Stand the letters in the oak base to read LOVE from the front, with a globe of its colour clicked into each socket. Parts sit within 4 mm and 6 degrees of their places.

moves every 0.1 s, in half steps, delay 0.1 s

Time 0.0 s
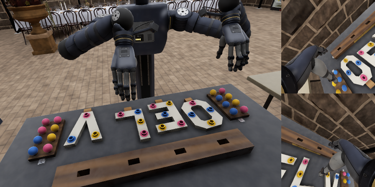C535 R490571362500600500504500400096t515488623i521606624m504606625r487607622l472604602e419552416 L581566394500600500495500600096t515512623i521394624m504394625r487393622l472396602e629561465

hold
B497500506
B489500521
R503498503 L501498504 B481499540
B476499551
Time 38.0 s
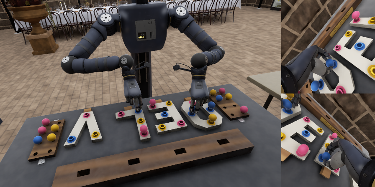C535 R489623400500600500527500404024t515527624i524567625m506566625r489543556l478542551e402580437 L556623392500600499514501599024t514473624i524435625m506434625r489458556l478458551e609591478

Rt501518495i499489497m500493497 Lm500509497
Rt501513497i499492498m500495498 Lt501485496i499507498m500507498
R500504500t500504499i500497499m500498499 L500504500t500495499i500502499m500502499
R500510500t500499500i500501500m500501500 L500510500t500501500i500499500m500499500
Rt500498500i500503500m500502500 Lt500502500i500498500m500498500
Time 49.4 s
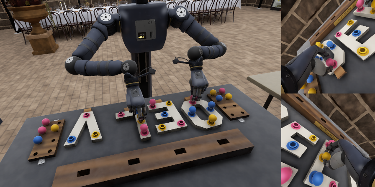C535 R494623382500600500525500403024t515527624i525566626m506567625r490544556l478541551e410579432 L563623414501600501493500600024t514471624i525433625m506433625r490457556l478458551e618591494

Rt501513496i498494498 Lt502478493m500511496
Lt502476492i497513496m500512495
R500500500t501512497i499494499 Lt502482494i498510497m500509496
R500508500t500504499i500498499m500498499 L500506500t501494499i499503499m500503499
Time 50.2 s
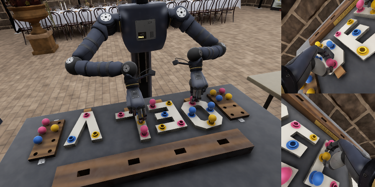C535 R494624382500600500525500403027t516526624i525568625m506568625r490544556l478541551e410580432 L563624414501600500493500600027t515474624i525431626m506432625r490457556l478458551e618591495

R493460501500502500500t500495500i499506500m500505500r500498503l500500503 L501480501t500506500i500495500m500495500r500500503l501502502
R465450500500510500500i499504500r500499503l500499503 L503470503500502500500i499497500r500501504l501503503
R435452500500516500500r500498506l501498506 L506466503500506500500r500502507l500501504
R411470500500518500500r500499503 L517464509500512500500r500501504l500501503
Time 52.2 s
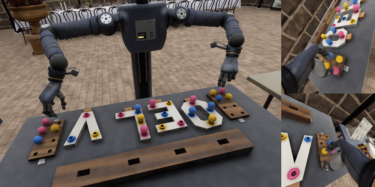C535 R396613383500600500460500409039t515520624i524574625m507574625r490540566l479540559e367546473 L606614433500600500548500588039t514480624i524426626m506426625r490460566l478461560e638554529

R404516499500518503500 L521520511500510500500
R428534498500514500500 L513520505
R456552500500508500500 L506516503501502499500
R479554501 L500514500
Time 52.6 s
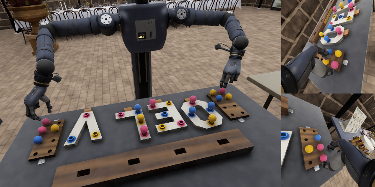C535 R378619383500600500448500414039t515520624i524574625m507574625r490540566l479540559e366543477 L610618435500600500553500585039t514480624i524426626m506426625r490460566l478461560e638553530

R494544500 L500510500500502500500
R500528500 L500506500
R501516501 L500504500
R501506501
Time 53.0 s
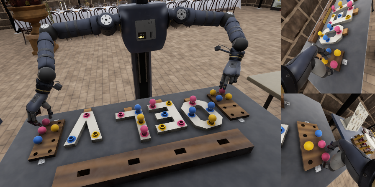C535 R376627383500600500448500414039t515520624i524574625m507574625r490540566l479540559e367546475 L610620435500600500554500584039t514480624i524426626m506426625r490460566l478461560e638554530

hold
hold
L500514500
L500528500500498500500
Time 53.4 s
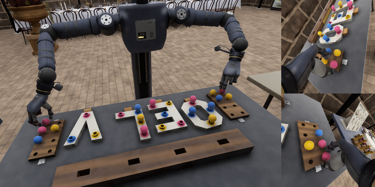C535 R376628383500600500448500414039t515520624i524574625m507574625r490540566l479540559e367546475 L610620435500600500554500584039t514480624i524426626m506426625r490460566l478461560e638554530

L500532500
L500528500
L500520500
L500512500
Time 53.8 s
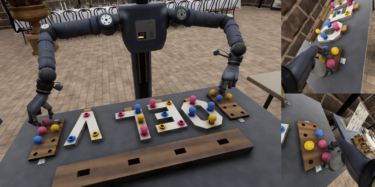C535 R377627383500600500448500414039t515520624i524574625m507574625r490540566l479540559e367546475 L610627435500600500553500585039t514480624i524426626m506426625r490460566l478461560e637557529

hold
hold
hold
R499504501500502500500 L500502503
R499508501t500504500i500496500m500496500 L500504503500502500500t501497501i500505500m500504500
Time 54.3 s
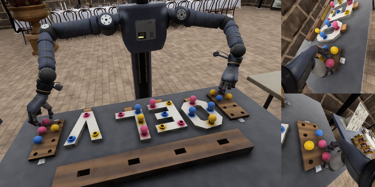C535 R376628383500600500448500415039t515520624i524574625m507574625r490540566l479540559e367546475 L610628435500600500553500585039t514480624i524426626m506426625r490460566l478461560e637557529

Ri500495500 Lt501496501m500505500
Rt500504500i500495500m500496500 Lt500496500i500506500m500505500
Rt500504500i500496500m500496500 Li500501500m500501500
Rt500499500i500499500m499500500 Lt501490498i499506499m500504499r500500499l501500499
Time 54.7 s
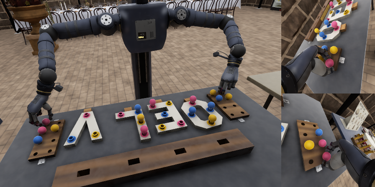C535 R376629383500600500447500415031t516524624i524569625m507570625r490540566l479540559e367547474 L610628435500600500554500584030t515477625i524432626m506431625r490460566l478461560e637557529

Rt501515496i499492498m499493498r500500499l500500499 Lt502479494i499510497m500509496r500500497l501500497
Rt502527491i498486496m499488495r500500497l500500497 Lt503471490i498515495m500514494
Rt501519495i499490497m500492497 Lt502475492i498514496m500512496r500500497l501500497
Rt501516496m500492498r500500497 Lt502477492r500500497l501500498
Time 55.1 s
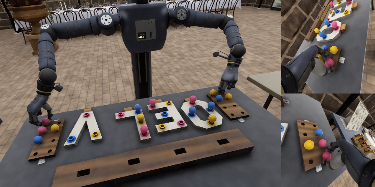C535 R376629383500600500447500415025t516527623i523567625m506567624r490540564l479540558e367547474 L610628435500600500554500584025t515473624i524433625m506433624r490460563l479461557e637557529

Rt501517495i499489497m500491497r500500497l501501498 Lt502479493i498512496m499509497l501500498
Ri499490497l501501498 Lt502482494i499510497m499508497r500500497l500500498
Rt501516496i499491498m500493498r500500497l500501498 Lt501485496i499508498m500506498l500500498
R500496500t501514497i499492498m500494498l500500498 L500496500t501488497i499507498m500505498r500499497l500500498
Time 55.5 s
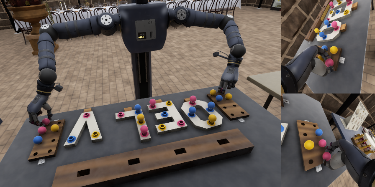C535 R376629383500600500447500415025t515527624i524566625m506567625r491540561l479540555e367547474 L610628435500600500554500584025t515473624i524433625m506433625r490460560l479461555e637557529

R501480501t501512497i499493498r499500497l500500498 L500480500t500489497l500499498
R501458501t501511497i499494498m500495498l500501498 L500458500t500489498m500504499r500499498
R504432502499494499500t501510498i499495499r500501498l500501498 L499434499500498500500i499507499r500499499l500499499
R513416502501486499500t502509498m500496499 L492418494500494500500t501487497m500505499r500499499l500499499
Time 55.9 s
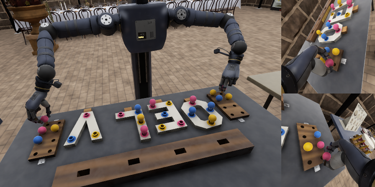C535 R376624383500600500447500415025t515526624i524566625m506567625r490540558l479541553e366545476 L610624435500600500554500584025t515474624i524433625m506433625r490459558l479460552e637555530

R544428506500482500500r500501499 L467428473500492500500
R579454512500478500500r499501499 L441452451500490500500t501489497i499506498m500505498r499499499l500499499
R600478511500476500500t501509498r499502499 L426478435501490501500t501492498i500505499m500503499r499499499e492568429
R606494512500478500500 L422494430501490501500t501495499i500504499m500502499r499498499
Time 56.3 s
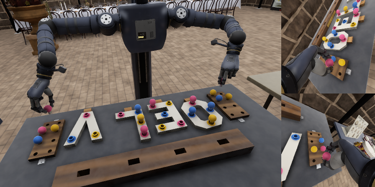C535 R386609385500600500459499409026t516526624i524567625m506567625r490541556l478542551e366540479 L602609430501600500549500587025t515473624i524433626m506433625r490458557l478459551e637558526

R606502514501478499500 L419500430500490500500r500499500
R607500516501476499500t501511497 L418500431499490499500i499504499l501500501
R607500516500476500500 L419498433499490499500r500500501
R607502516500476500500t501512497i499493498m500494498 L419500433499490501500
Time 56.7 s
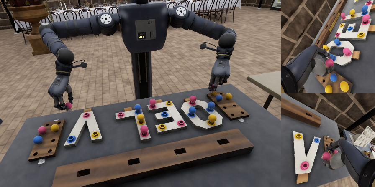C535 R412608388500600500478500402026t516526624i524567625m506567625r490543556l478542551e367545475 L583608412501600500541499591026t515474624i524433626m506433625r490457556l478458551e632572506

R606500514501478499500e519540456 L419500430499490501500t500493499
R606500514501478499500e525540450 L419500430500490500500t501491498i499506499m500504499r500500499l500500499
R607500516500476500500e529540446 L419500433500490500500
R607500516500476500500 L419500433499490499500
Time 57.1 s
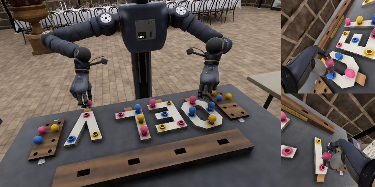C535 R436608391500600500495500400025t516527624i524566625m506567625r490543556l478542551e371554465 L565608397500600501534499594026t515474624i524433626m506433625r490457557l478458551e620580485

R607500516500476500500 L419500433499492499500t500493499i499505499m501503500
R606504514501478499500 L421502434499492501500t500494499i500504499m501502500r500500501l500500501
R593516512501480499500 L430518442499492501500t500495499r500500502l501501502
R576530512499482499500 L445532452499492499500t501496499i500503499m500501499r500501503
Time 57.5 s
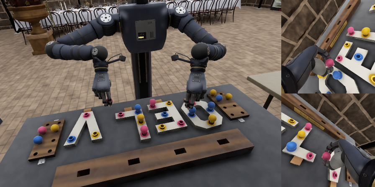C535 R459609394500600500513500401025t516526624i524566625m506567625r490543556l478542551e380564452 L547609383500600500527500596026t514474624i524433626m507433626r490457557l478458551e605583467

R546540509499488499500 L469540475499494499500t501497499r500501503l501501503
R517540504500494500500 L489538491i499502500r500501503
R504526502 L497528500t501496499i499502499m500501500l500501503
R501516501 L499514501t501491499i499504499m500503500l500500501
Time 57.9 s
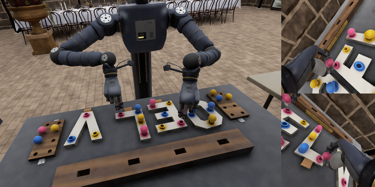C535 R468617395500600500520500402025t516526624i524566625m506567625r490543556l478542551e386571447 L541617378501600500524500597027t515475624i524433626m506433625r490459560l479460555e596586462

L500506500t501490498i499506498m500504499r500499498l500500498
Lt501488498
Lt501491498r500499497
Lt500493498i499505499m500503499r500499497l500499498
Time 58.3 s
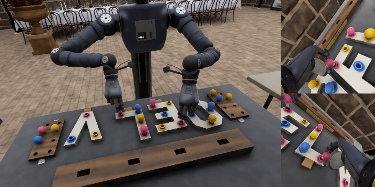C535 R468619395500600500520500402025t516526624i524566625m506567625r490543556l478542551e386572447 L541618377501600500524500597026t515474624i524433625m506433625r490458559l478460553e596587463

R500502500 L501502501t500495499i499504500m500502500r500500499l500499499e506494500
R497510500 L501510501t500496499i500503500m500501500r500501501l501500500
R499518501 L500518500i500503499l501500502
R499520501 L500522500501500501500r500501502l501501502
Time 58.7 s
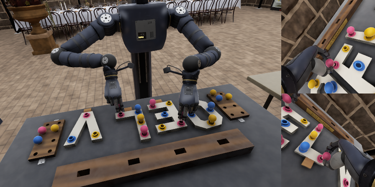C535 R468620395500600500520500402025t516526624i524566625m506567625r490543556l478542551e386572448 L541620378501600500524500597027t515475624i524433626m506433626r490458558l479459552e596586463

R500516500 L500518500t501497499i499502499m500501499r500500502l500501502
R500512500 L500512500r500500502l500501502
R500508500 L499508501t501494499i499504499m500502499
R500504500 L499504501t501490498i499506499m500504499r499500500l500499500
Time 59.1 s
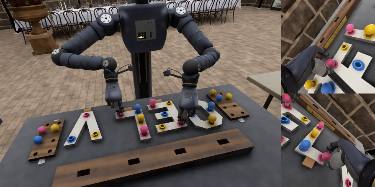C535 R467623395500600500520500402025t516526624i524566625m506567625r490543556l478542551e386573448 L541624378500600500524500597027t515475624i524433625m506433625r490459561l479460555e596588464

L500502500t501485497i499508498m500506498r500500498l500499498
Lt501484496i499509498m499507498
Lt501486497i499508498m499506498r500499497l501499498
R500502500t501516496i498491498m500492497 Lt501484496i499510498m500507498
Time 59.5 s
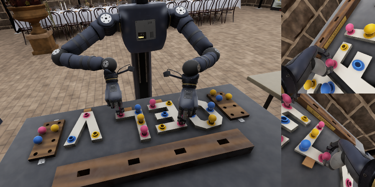C535 R467624395500600500520500402025t516526624i524566625m506567625r490543556l478542551e386573448 L541624378500600500524500597025t515473624i524433625m506433625r490459559l478459553e596588464

R500508500t503531489i497483495m499485494r500500501l500500501 L500506500t503470489i498517495m500514495
R501514501t505545477i496475490m499477489 L500514500497500500500t505457479i497524491m499520490
R500520500 L501524501t505458480i496522491m499519491r500500499l500500499
R500528500t506545476i497475490r500500499l500500499 L501534501t505459481i496522492
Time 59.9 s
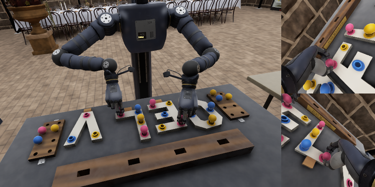C535 R468625395500600499520499402024t516527624i523566625m506566624r490543557l478542552e387574449 L541625378500600498524502597022t515472624i525435625m505435625r490458558l479459552e596589464

R499536499t506544478i498476491 L503544500t505462482i496521492m501518492r500499498
R499542499t505542479i498477491m498480491r500501499 L503550497t505464484i497520493m500518493
R499540499t504539482i498479492m498481492 L503550497t504466486i497518494m500516494
Rt503536484i497481493m499483493 Lt504467487
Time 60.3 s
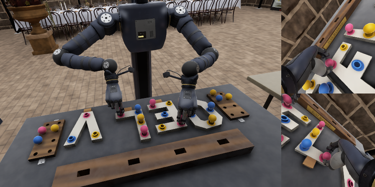C535 R468625395501600497520497402023t516528624i524566625m506566624r490543556l478542551e387575449 L540625378499600496524504597023t515472624i524435625m505434624r490457556l478459551e595589465

Rt503534486i497482494 Lt504468488i497517495m501515495l500499499
Rt503533486m500484494 Lt504469489i497516495
R499536499t503531489i498484495m499485495 L503544497t503471490i497515495m500513495
R499522499t502527491i498486496m500487496 L503526497t503475492i498513496m500511496
R499506499t502525492i498487496m500488496 L504506499t502478494i498512497m500510497
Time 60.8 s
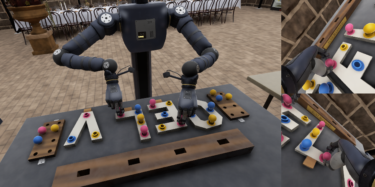C535 R468625395501600498520497402024t515527623i523566625m505566624r490543556l478542551e387575449 L540625378499600497524503597023t515473624i524435625m506434624r490457556l478458551e595590465

R499496499t502523493m500489497e497488497 L503496500t502479494i498511497
R499490499i499488497m500490497 L503488500t502479494m500509497
R499488501t502522494i499489497 L501486501t501481494i498510497
R500488503t502521494 L500486500500500500500t501483495i498509497m500508497
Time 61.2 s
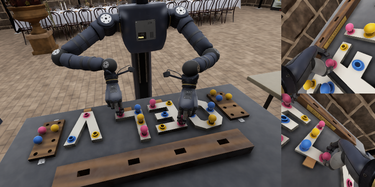C535 R467625395500600500520500402024t515527624i523566625m505566625r490543556l478542551e386573448 L541625378500600499524501597024t515473624i525434626m506434625r490457556l478458551e596589464

Rt501520494i498490497m500491497 Lt501484496i498509498
Rt501518495i498491497m500492497 Lm500507498
Rt500512497i499494498m500495498 Lt501482495
Lt501483496
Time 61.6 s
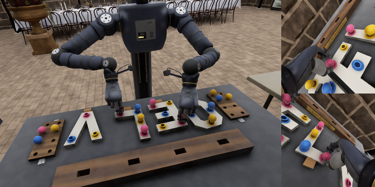C535 R467623395500600500520500402025t516526624i524566625m506566625r490543556l478542551e386573448 L541623377500600500524500597024t515474624i525435626m506434625r490457556l478458551e596588464

R500500500t500510498i499495499m500496499 L499500501t501488497i498506498m500505498
R500506500t500503500i499498500m500498500 L499506501t500496499i499502499m500502499
R500512500t500499500i500501500m500501500 L499514501t500501500i500499500m500499500
R501510501t500498500i500502500m500502500 Lt500502500i500498500m500498500
R501500501t500498500i500504500m500503500 L501500501t500503500i500497500m500497500
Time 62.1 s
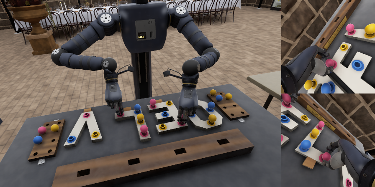C535 R467624395500600500520500402027t515525625i524566626m506567625r490543556l478542551e386573448 L541624377500600499524501597026t515474625i524433626m505433625r490457556l478458551e596589464

R500478500t501497500i500505500m500504500 L501480501t500504500i500496500m500496500
R492456497500502500500t500495500i500506500m500505500r500498503l501498502 L506462503500498500500t500505500i500493500m500494500r500502504l500502503
R467448484500508500500t500497500r500499503l501497503 L525452515500494500500i500495500m501496500l501503504
R438452470500512500500r500498506l500499504 L550452530500488500500r500502507l500501504
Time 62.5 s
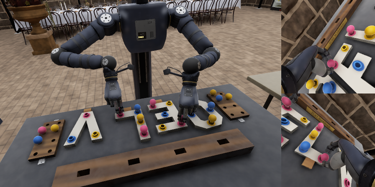C535 R467620395500600500520500402035t516521625i524572626m506572625r490543556l478541551e386572448 L541620378500600499524501597035t515479625i524429626m505429625r490457556l478458551e596587464

R417472462500514500500r500499503l500499503 L569468543500486500500i499500500r500500504l500501502
R408488456500516500500r500500502 L580488552503484500500r500500503l500500502
R406498453500516500500r500500502l501500502 L584500553503484500500r500500502e563492559
R406502453500516500500l501500502 L583502552500484500500r500500502l501500502
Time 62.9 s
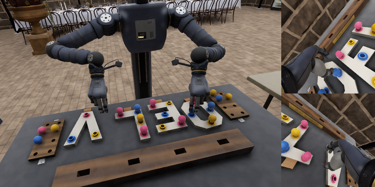C535 R453613388500600500511500401039t515520625i524574626m506574625r490541561l478539555e378564454 L553613385500600499515501599040t515481625i524426626m506426625r490459562l478460555e607586472

R404500455500516500500r500500502 L583500552500484500500t500499500r500500502
R404500455500516500500r500500502l500500502 L584500553501484499500r500500502l500500502
R404500455499516501500r500500502l500500502 L584500553501484499500l500500502
R404500455499516501500e491480511 L584500553501486501500r500501501
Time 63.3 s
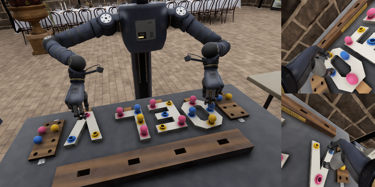C535 R431613378500600500499500400039t515520625i524574626m506574625r490541563l479539557e374558460 L571613396500600499503501600039t515480625i524426626m506427625r490459565l479460557e620583487

R406500456500514500500r500499501 L586502552501486501500
R406498456500514500500r500499501 L584502550500484500500
R407500455499516501500 L583500552501484499500l501501501
R406502453499516501500 L583502552501484499500
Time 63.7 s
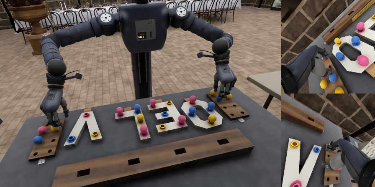C535 R408613367500600501486501401039t515520625i524574626m506574625r490540566l478539559e372555462 L593613409500600499489501599039t515480625i524426626m506427625r490460566l478460559e629577504

R408510456500516500500 L577514549500484500500
R414518460500514500500 L567530544500486500500
R438536470499510501500 L545544529
R465554483499506501500 L523550514500496500500
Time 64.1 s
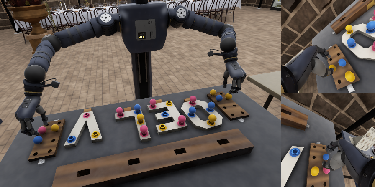C535 R387615358501600501475501403039t515520625i524574626m506574625r490540566l478539559e374558459 L609617420500600500478500598039t515480625i524426626m506426625r490460566l479461560e635568519

R486554494 L510546505
R497542497 L503536500
R500528500 L500524500
R501516501 L499514501
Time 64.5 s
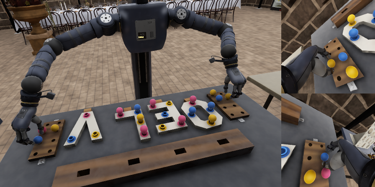C535 R382626356500600500472500404039t515520625i524574626m506574625r490540566l478539559e376562457 L613626421500600500476500597039t515480625i523426626m506426625r490460566l479461560e634569521

hold
hold
hold
R500502500 L499502499500502500500
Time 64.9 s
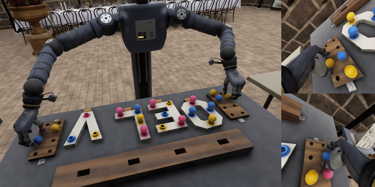C535 R383628356500600500472500404039t515520625i524574626m506574625r490540566l478539559e376562457 L613628422500600500476500597039t515480625i523426626m506427625r490460566l479461560e634570521

R499504499t500505500i500495500m500496500 L499504499t500495500i500506500m500504500
Rt500506500i500494500m500495500 Lt500494500m500505500
Rt500506500i500494500m500495500 Li500506500m500505500
Rt500504499m500498499 Lt500496499i500504499m500502499
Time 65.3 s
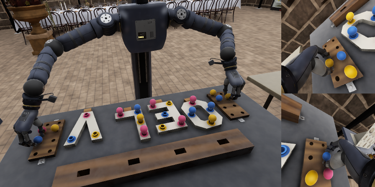C535 R382628355500600500472500404032t515523625i524570626m506571625r490540566l478539559e377563457 L612628421500600500477500597032t515476625i524430626m506430625r490460566l479461560e634571521

Rt501514496i499493498m500494498r500500498l501500499 Lt501487497i499507498m500506498r500499498l500500498
Rt501521494i499489497m500491497r500500497l501500497 Lt502481494i499510497m500508497r500500497l500500497
Rt501519495 Ll501500497
Rr500500497l501500497 Lt502483495m499508497r500500497l501500497
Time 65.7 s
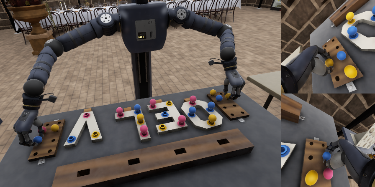C535 R382628355500600500472500404025t515528624i524568625m506567625r490540564l479539557e377563457 L612628421500600500477500597025t515473624i524433625m507432625r490460564l479461558e634571521

Rt501510497i498493498m500495498r500500497l501501497 Lt502484496r500500497
Rt501508498i499495499m500496499 Lt502485496l500500497
R500496500t501507498m500497499r500500497l500500498 L500496500m500507498r500500497
R500488500t501507499m500498500l500500498 L500478500t501486496i499508498l500500498
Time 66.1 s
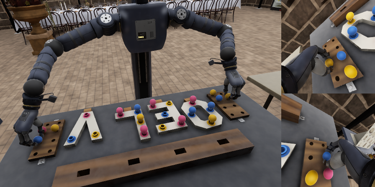C535 R382628355500600500472500404026t515527624i524568625m506567625r490540560l479540554e377563457 L612628421500600500477500597025t515473624i524433625m506432624r491460561l479461554e634571521

R500480500r500501497 L500456500t501487496r500499497l500499498e507476496
R501474501l500501499 L496430498500502500500t501488497i499507498m500506498
R500468500t501507499i499496499 L486414494
R500458500500498500500t501505499r499502499l500501500 L456430478500504500500r499499499l500499499
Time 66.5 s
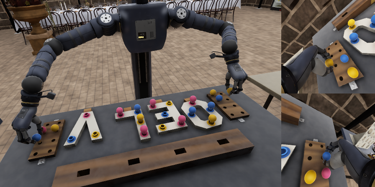C535 R383624356500600500472500404026t515527624i524568625m506568625r490541558l479540552e376561457 L612617421500600500478500597025t515473624i524434625m506432625r491459558l479460552e635566521

R503450500500496500500i499497499m500498499r499501500 L425456460500506500500r499499499
R511448500500494500500t501504499m500499499r500501501l500500501 L412480451500506500500
R523450501500492500500r500500502l500500502e494478503 L406496448501506501500
R538462503500492500500r500500502 L405500446r500499499l500499499
